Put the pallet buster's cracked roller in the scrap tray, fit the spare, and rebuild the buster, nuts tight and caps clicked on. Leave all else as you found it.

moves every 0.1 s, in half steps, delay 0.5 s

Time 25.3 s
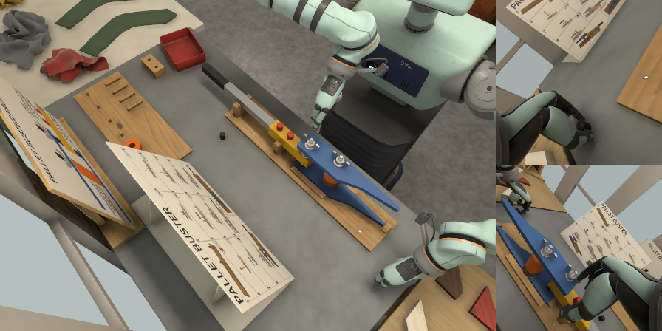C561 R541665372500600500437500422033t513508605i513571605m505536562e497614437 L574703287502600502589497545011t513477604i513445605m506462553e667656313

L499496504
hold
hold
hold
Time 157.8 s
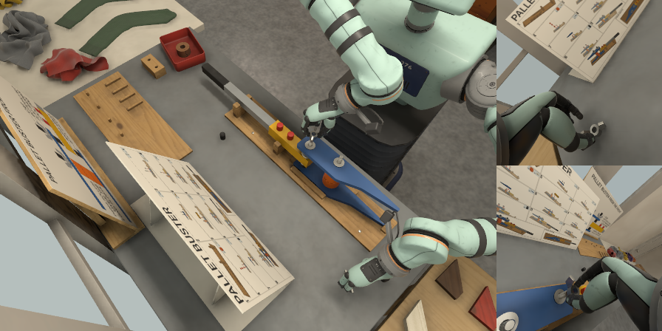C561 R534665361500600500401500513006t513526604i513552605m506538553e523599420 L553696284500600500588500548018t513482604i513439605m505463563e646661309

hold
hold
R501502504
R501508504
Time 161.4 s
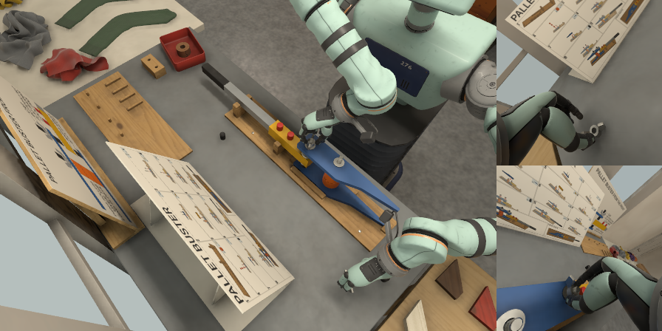C561 R534672361500600500401500513009t513525604i513555605m506538553e522602418 L553696284500600500588500548018t513482604i513439605m505463563e646661309

Rm500499504
Rm500499503
hold
hold
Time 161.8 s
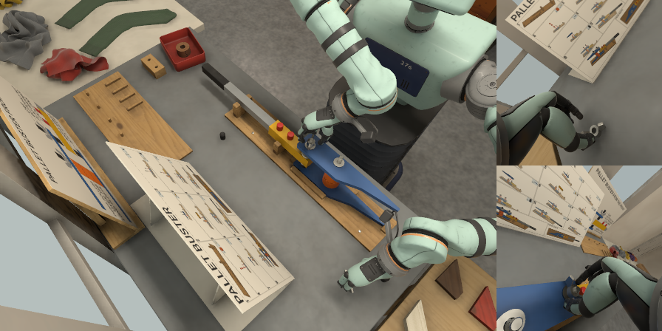C561 R534672361500600500401500513020t513517604i513562605m506537556e522602418 L553696284500600500588500548018t513482604i513439605m505463563e646661309

R501486504t500498500i500502500
R501476504t500497500i500503500
R504470501t500496500i500504500
R512468496i500502500
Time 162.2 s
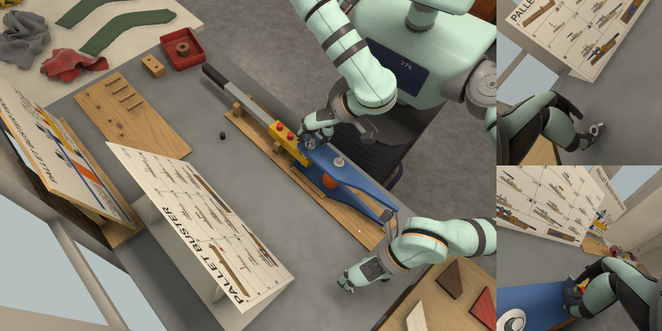C561 R534672361500600500401500513022t512516604i513563605m505537562e522602418 L553696284500600500588500548018t513482604i513439605m505463563e646661309

R530478484t500496500i500504500
R545490475i500502500
R539506478t500497500i500503500
R526518486
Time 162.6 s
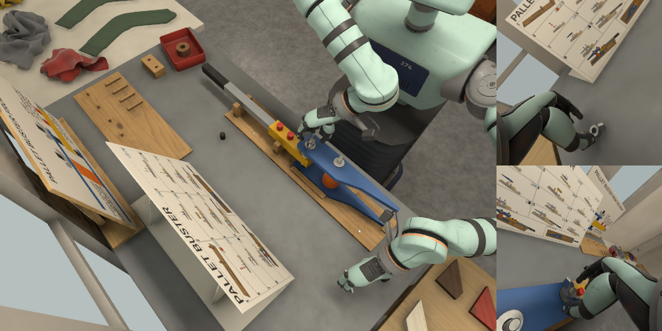C561 R534669361500600500401500513025t512514604i513566605m505536562e522601419 L553696284500600500588500548018t513482604i513439605m505463563e646661309

R512522496
R500520502
R488510502500498500500
R478502503500494500500
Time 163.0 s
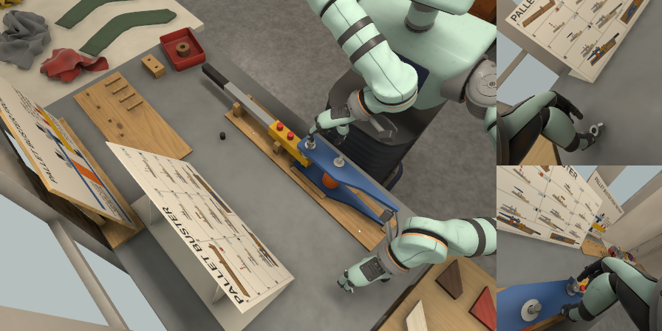C561 R541666356500600500401500513030t512510604i513569605m505537562e529600416 L553696284500600500588500548018t513482604i513439605m505463563e646661309

R468498515500490500500
R460498532500488500500
R475498550500486500500i500503500
R500498559500486500500
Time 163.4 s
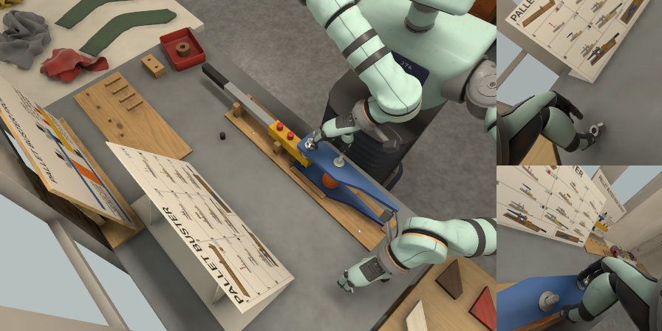C561 R543671355500600500401500513032t512509604i513570605m505537562e530603412 L553696284500600500588500548018t513482604i513439605m505463563e646661309

R527496551500488500500i499503500
R547496532500488500500
R553498503502488500500
R546498479502488500500i499497500
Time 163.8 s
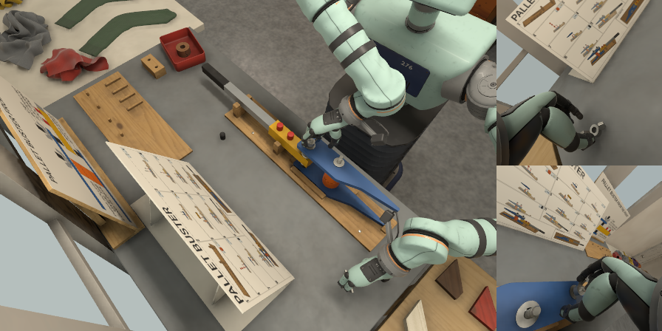C561 R536671359499600500400499505031t512509604i513569605m505537562e524602416 L553696284500600500588500548018t513482604i513439605m505463563e646661309

R523498462500486498500i500495500
R499498454500486498500i501495500
R473498464500486500500i502496500
R451500481498486500500
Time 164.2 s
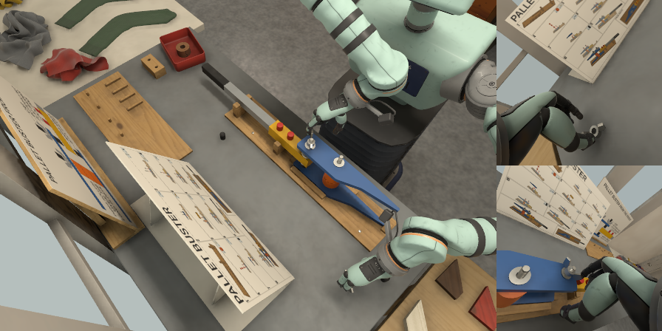C561 R543671367499600500400499494035t512508604i513575605m505537562e522599421 L553696284500600500588500548018t513482604i513439605m505463563e646661309

R445500508498486498500e449510525
R452500535500486498500e447506538
R473498554500488500500i500503500e458498542
R499498561500488500500e473494536
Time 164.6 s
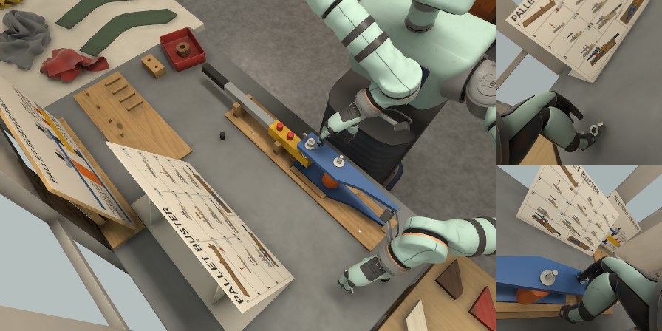C561 R546671358499600501401500484032t512508604i512569605m505537562e527600417 L553696284499600500588500548018t513482604i513439605m505463563e646661309

R525496549500488500500i499503500
R545496532500486500500
R551498505502486500500
R546498479502488500500i499496500
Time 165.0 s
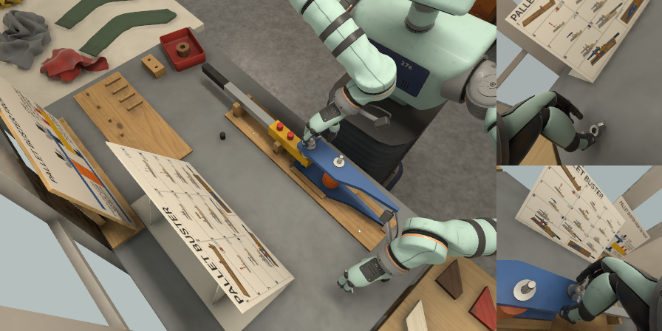C561 R536671363500600500404500473032t512508604i514568605m505537562e516601425 L553696284500600500588500548018t513482604i513439605m505463563e646661309

R523498460500488500500
R497498452500486500500i501495501
R470500462500486498500
R451500481500486498500
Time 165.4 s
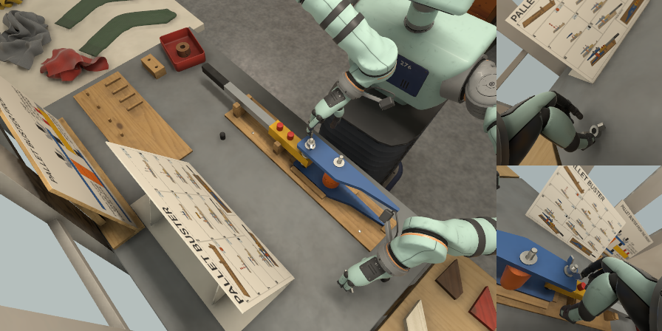C561 R542671369499600500407499464035t512508604i513575605m505537562e515599428 L553696284500600500588500548018t513482604i513439605m505463563e646661309

R445500508498486500500i501502500
R450500533498486500500i501503500
R471498553500488500500i500504500
R497496561500488500500
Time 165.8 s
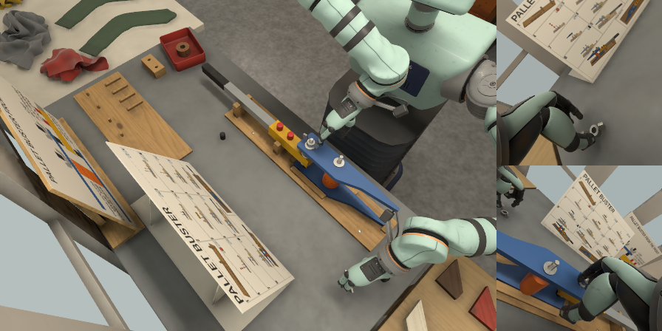C561 R546671361499600501411500455032t512508604i512568605m505537562e519600422 L553696284499600500588500548018t513482604i513439605m505463563e646661309

R525496551500486500500i499502499
R545498532502488500500
R549498503502488500500i499497499
R543498478500486500500i500495500
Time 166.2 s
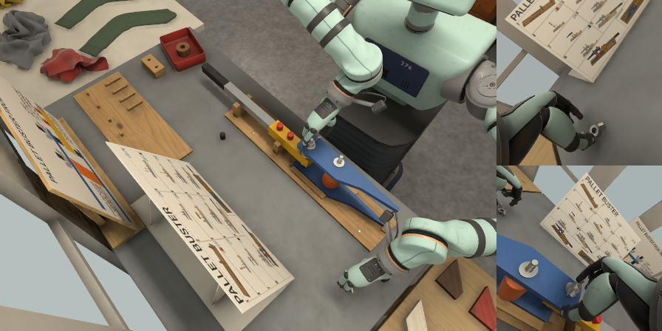C561 R535672363499600500416500445032t512508604i514568606m505537562e511602429 L553696284500600500588500548018t513482604i513439605m505463563e646661309

R523498460500486500500
R499498452500486498500i501496501
R470500462500486498500i501499501
R449500479500486500500
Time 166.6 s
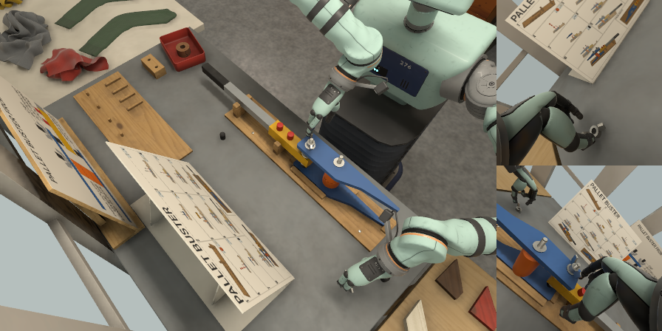C561 R542672371499600500423499436034t512508604i512574605m505537562e510600433 L553696285500600500588500548018t513482604i513439605m505463563e646661309

R442500506500486500500i501503500
R448498532500488498500
R471498551500488500500i499504500
R496498559500486500500i499503500
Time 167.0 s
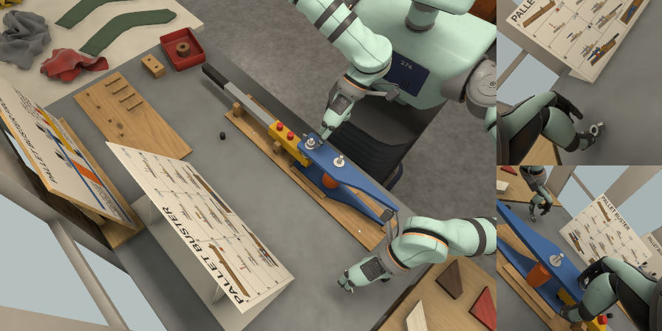C561 R544671363499600500429500429031t512508604i512568605m505537562e511601429 L553696284499600500588500548018t513482604i513439605m505463563e646661309

R523496549500486500500i499500500
R541496533500488500500i499498500
R549498503500488500500i499496500
R545498477502488500500i500495500
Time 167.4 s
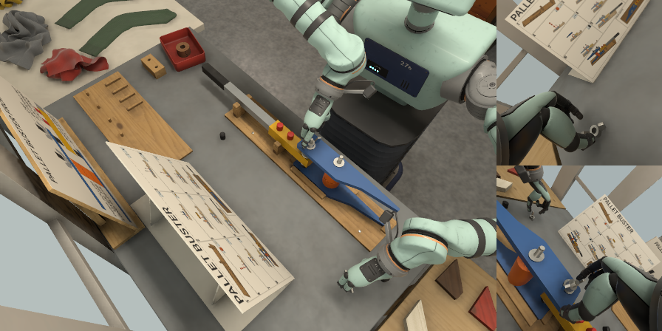C561 R533672365500600500437500422032t512508604i514570606m505537562e503605437 L553696284500600500588500548018t513482604i513439605m505463563e646661309

R523498460502486500500i501495500
R499500452500486500500
R470500460500486498500i501500500
R452500477500486498500i501502500
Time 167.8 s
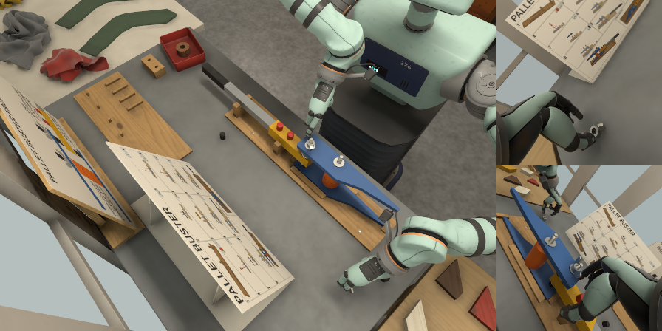C561 R539672373499600500445499416035t512508604i512575605m505537562e501604444 L553696285500600500588500548018t513482604i513439605m505463563e646661309

R455500498498490500500i501503500
R467498513498494500500i500504500
R484496512500496500500i499505500
R493498507
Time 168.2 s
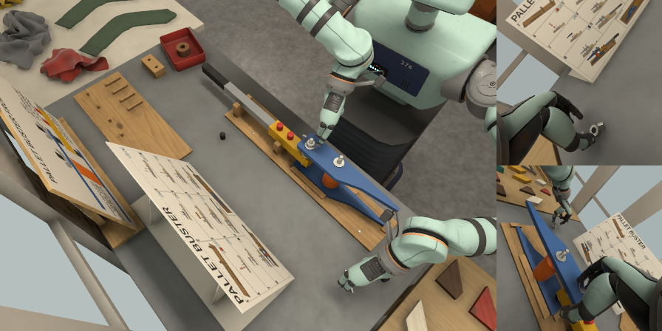C561 R542672364499600500454500411031t512508604i512567605m505537562e503605437 L553696284500600500588500548018t513482604i513439605m505463563e646661309

R497498505i498503500
hold
R499498504
R504498501i498500499
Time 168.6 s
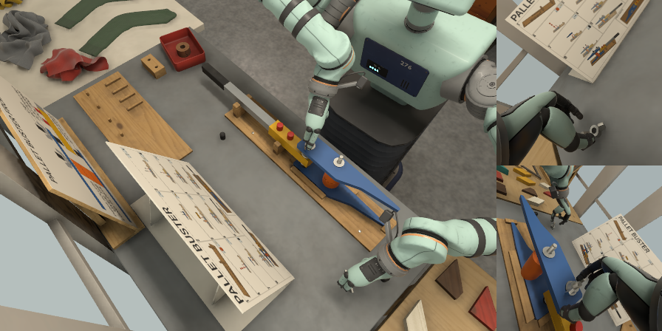C561 R534672364500600500461500408032t512508604i514569605m505537562e498608442 L553696284500600500588500548018t513482604i513439605m505463563e646661309

R508500499t500502500i498498499
R506500497t501504500i500497500
R502498498t501512499i501489500m500500498
R498496498t501520497i502481498m500500497
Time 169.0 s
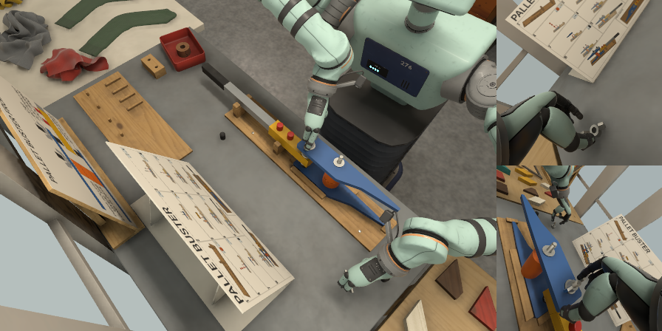C561 R534672364500600500462500408033t512508604i514572606m505537562e498609442 L553696284500600500588500548018t513482604i513439605m505463563e646661309

R498496498t500500501i500499500m500500501
R498498498t500496501i500501500m500500502
R498498498t500495501i499502501
R498496498t500508499i500491499m500500499
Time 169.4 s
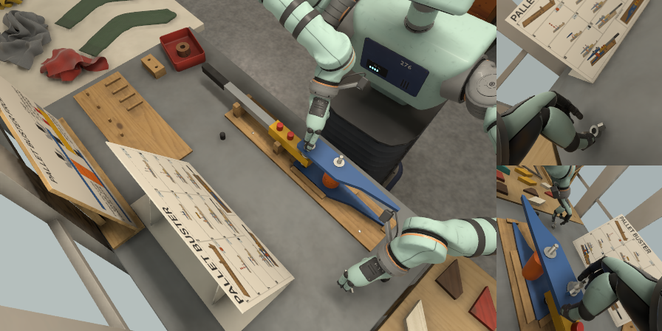C561 R535673363500600500461500408030t513511604i513570605m505537562e499609441 L553696284500600500588500548018t513482604i513439605m505463563e646661309

R498496498t501517497i501484497m500500497
R498498498t500502500i500498500m500500501
R498498498t501506499i500495499m500500501
R498498500500508500500t502512497i501488497m500500498
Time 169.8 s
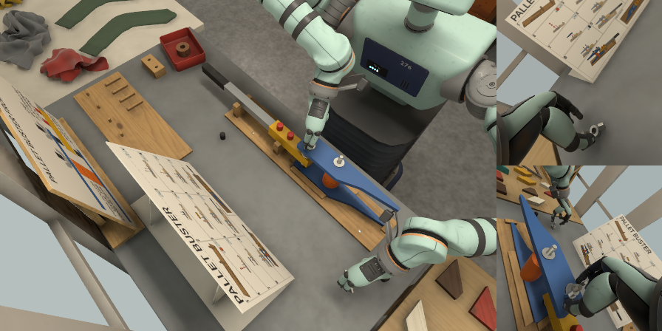C561 R535672362499600500461500408021t513517604i513563605m505536562e499609440 L553696284500600500588500548018t513482604i513439605m505463563e646661309

R500498502498518500500t502512497i501489497m500500497
R500496502498526500500t503507499i501494499
R500496502500536500500t503505499i500497499m500500497
R500496502500552500500t503503500i500499500
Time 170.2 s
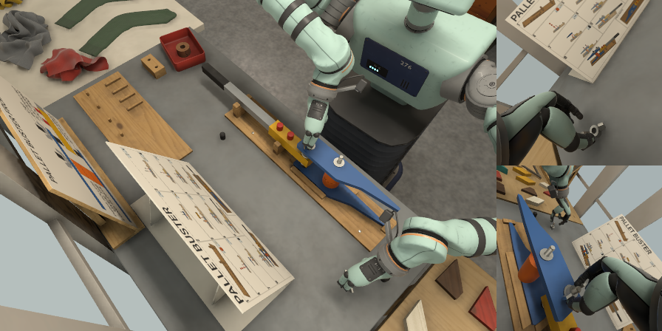C561 R534672361500600500461500408010t511523604i513555604m505536561e499609440 L553696284500600500588500548018t513482604i513439605m505463563e646661309

R500498502500566500500t503502500m500500497 L500496502
R502498502500572500500t503501500i499500500m500501499
R502498502500572502500m500500501
R500498502500572502500t504497500i499503500m500500502
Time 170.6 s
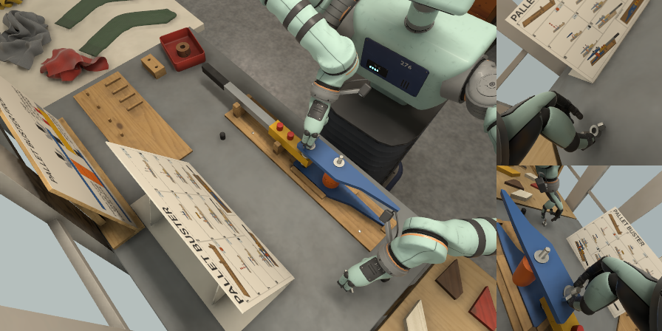C561 R534672361500600500444500417006t510526604i514552604m505536558e502607436 L553696284500600500588500548018t513482604i513439605m505463563e646661309

R500498502498572500500m500500503
R501498504498574500500i499504501
R501496504500574502500t507497501m500500502
R498498502500572502500
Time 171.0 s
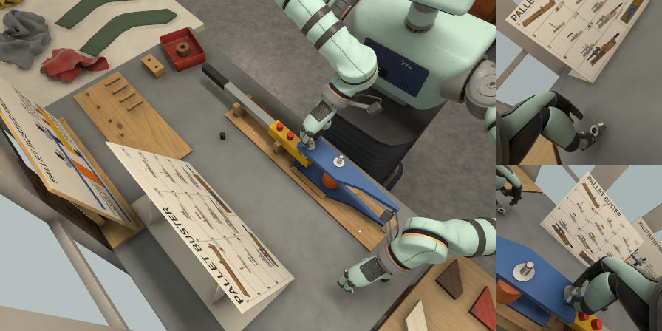C561 R534672360500600500413500451007t508525604i514553604m505537556e509604429 L553696284500600500588500548018t513482604i513439605m505463563e646661309

R498498502500572500500m500500501
R498498502500570500500m500500501
R498498502500566500500
R498498502500566500500m500500501
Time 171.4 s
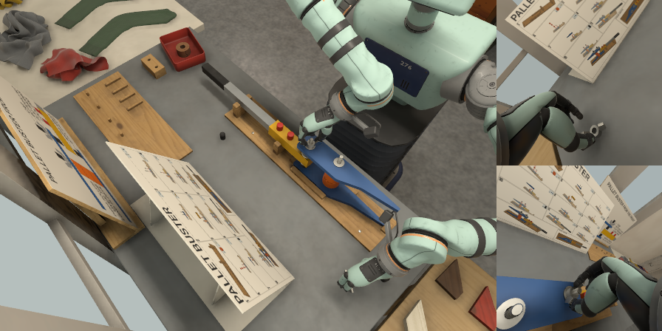C561 R534672360500600500400500504009t505524603i515554604m505537559e519603420 L553696284500600500588500548018t513482604i513439605m505463563e646661309

R498498502500566500500
R499498504500556500500
R499498504500544498500
R501498504500532498500
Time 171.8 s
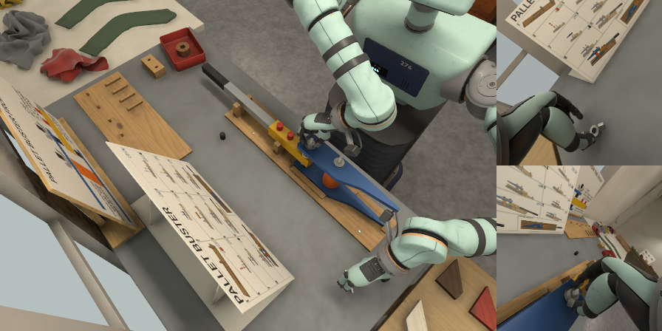C561 R533672360499600500419500559008t500524602i516553605m505537560e526606412 L553696284500600500588500548018t513482604i513439605m505463563e646661309

R501498504500522500500
R501498504500518500500
R501498504500518498500
R501500504500520498500
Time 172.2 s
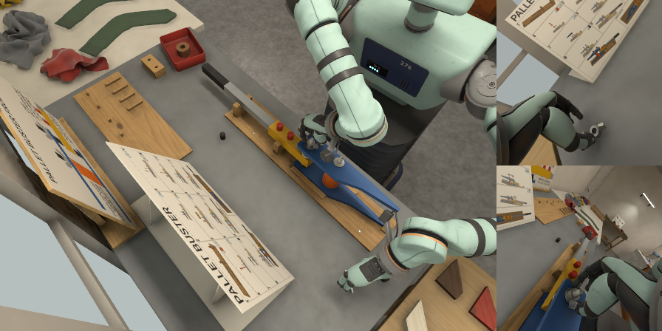C561 R533672360499600500445500583007t496525601i516552605m505537561e528608409 L553696284500600500588500548018t513482604i513439605m505463563e646661309

R501500504500520498500
R501500504502518498500
R501500504502520498500
R503500504500520500500
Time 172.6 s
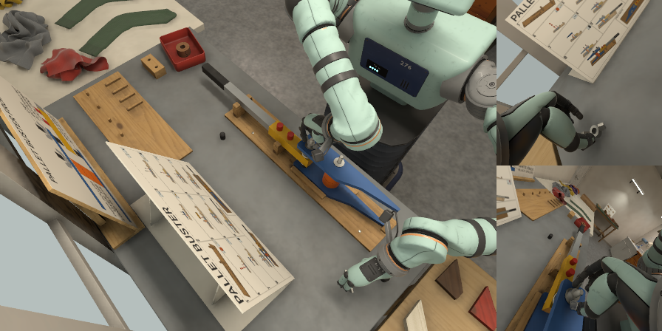C561 R532672360499600500456500590006t494525600i517552605m505537561e527610408 L553696284500600500588500548018t513482604i513439605m505463563e646661309

R501500504500520500500
R501500504500520498500
R501500504500520498500
R501498504500498500500
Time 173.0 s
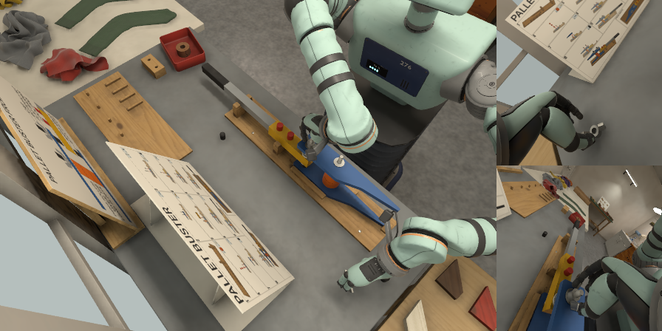C561 R532672360499600500465499594006t492526600i517552605m505537561e527611407 L553696284500600500588500548018t513482604i513439605m505463563e646661309

hold
hold
hold
hold
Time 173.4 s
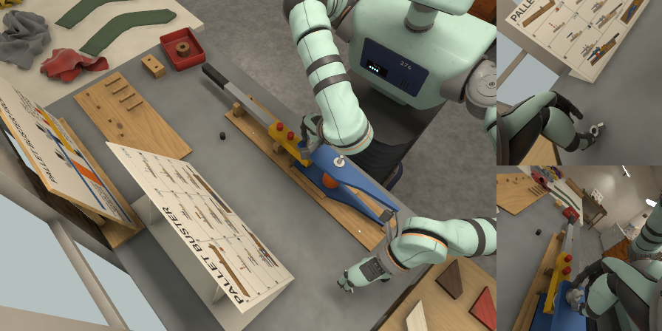C561 R532672360499600500476500597005t491527599i517551604m505537561e526612407 L553696284500600500588500548018t513482604i513439605m505463563e646661309

hold
R503498504500492500500t518495505i497506501
R505498503500478500500t520494505i498508501m500500501
R505498505500472500500t517492504i498510501
R505498505500470500500t516492503i498510501m500500501
R505500505502468500500t515492503i497511501m500500501
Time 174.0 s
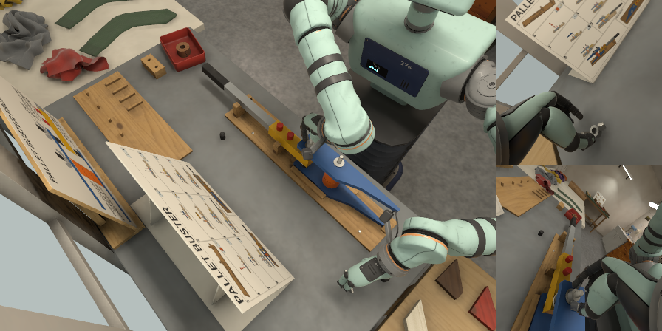C561 R532672360499600500470500595006t492526600i517552605m505537561e526611407 L553696284500600500588500548018t513482604i513439605m505463563e646661309

R505498505502470500500t517491503i496511501
R503492504500482500500t517491502i496511500
R501486504500494500500t518492501i496511500
R501474504500494500500t518493501i496509500
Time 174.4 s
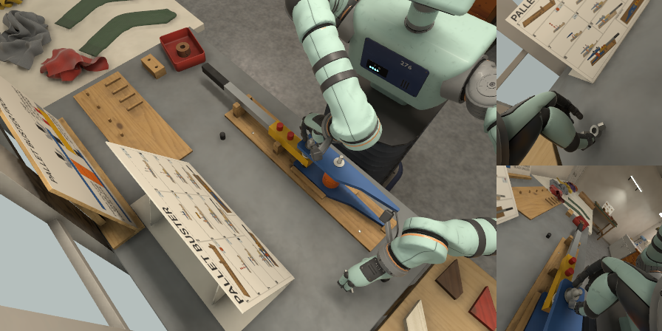C561 R533672360499600499455500589008t497524602i517553605m505537562e527609408 L553696284500600500588500548018t513482604i513439605m505463563e646661309

R503464504500492500500t518495500i495507500
R501466504500496500500t512500501i496502500
R501480504500498500500t496508500i500495500
R501490504500498500500t493518497i503484498m500500498
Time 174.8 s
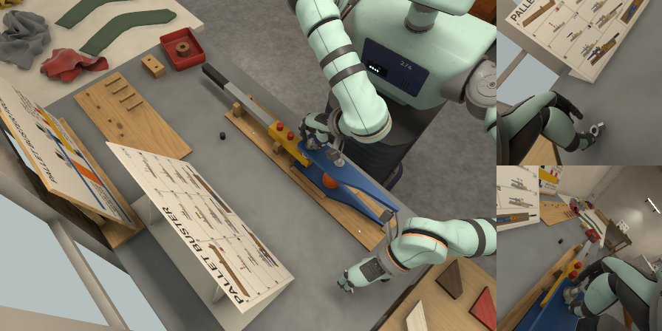C561 R534672360499600500436500577017t505519604i515560605m505537562e528607410 L553696284500600500588500548018t513482604i513439605m505463563e646661309

Rt493503500i502496500m499500500
Rt496497500i501500500m500500501
Rm500500501
Ri499501500 L501498504
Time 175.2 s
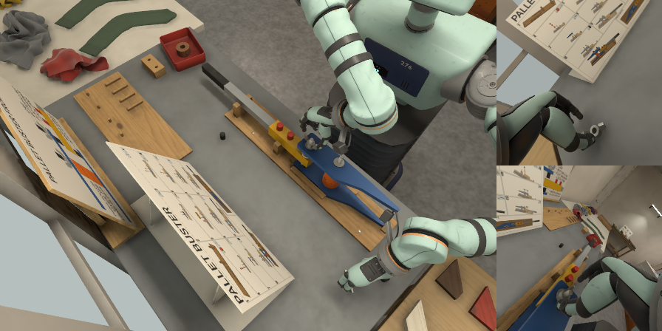C561 R534666361499600500431500573028t521512605i511568605m505537562e530603412 L553695284499600500588500548018t513482604i513439605m505463563e646661309

L501506504
L500514502
L500520502
L500524502
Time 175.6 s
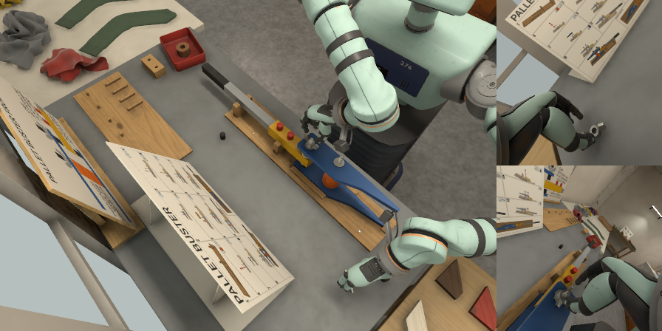C561 R534665361499600500431500572018t513518604i513562605m505536562e530603412 L553696284500600500588500548018t513482604i513439605m505463563e646661309

L500520502
L502516502t500498500
L503508504t500496500i500503500
L501500504
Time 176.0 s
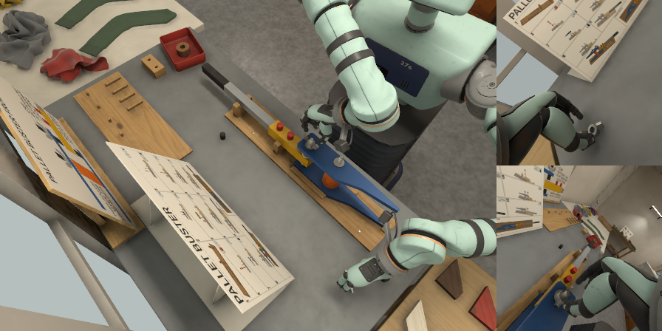C561 R534665361499600500431500572021t513516604i512562605m505536562e530603412 L553698284500600500588500548018t513482604i513439605m505463563e646662309

Lt500496500
Lt500497500i500503500
Lt500497500
Lt500497500i500503500
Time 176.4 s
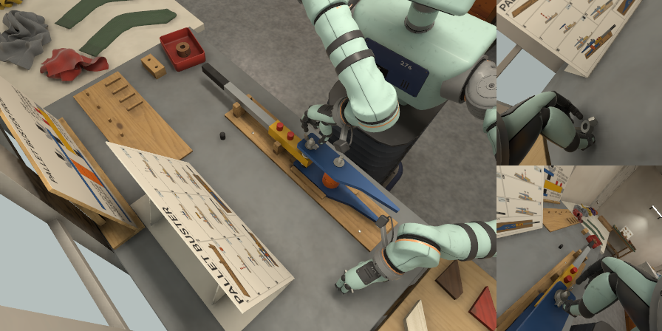C561 R534665361499600500431500572021t513516604i512562605m505536562e530603412 L553703284500600500588500548017t513481604i513439605m505463563e646664309

Lt500497500
Lt500497500i500503500
Lt500497500
Lt500501500i500501500
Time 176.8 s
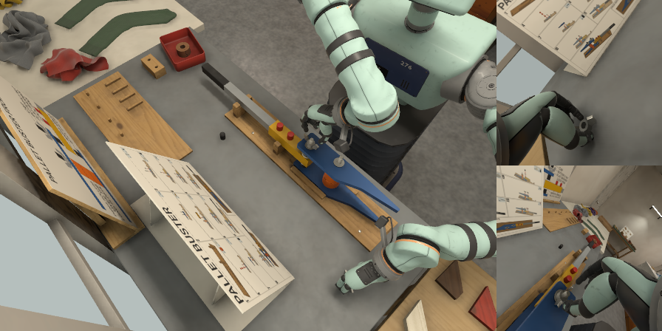C561 R534665361499600500431500572021t513516604i512562605m505536562e530603412 L553704284500600500588500548011t513477604i513442605m505463563e647665309

R498496502 Lt500497499i500502499m500500499
R498486502 L500486502t501493498i501506499m500500497
R497474505500498500500 L500472502t501491497i501507498
R484466512500492500500 L501450504i501507498m500500497
R463468521500486500500t500501500 L501428504t500492498i501508498m500500497
R440484531500476500500 L499408504500502498500
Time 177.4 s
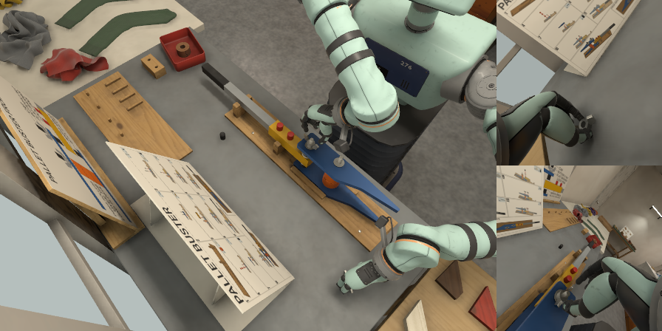C561 R534665361499600500431500572021t513516604i512562605m505536562e530603412 L553704284500600500588500548007t513474605i513445605m505463563e647665309

R424502537500468500500 L497396507m500500497
R417508540500466500500t500505500i501496500 L498392514500500500500
R417510540500466500500t500501500i500498500 L500396528
R419510540500466500500t500505499i500495499 L500412555500502500500m500500498
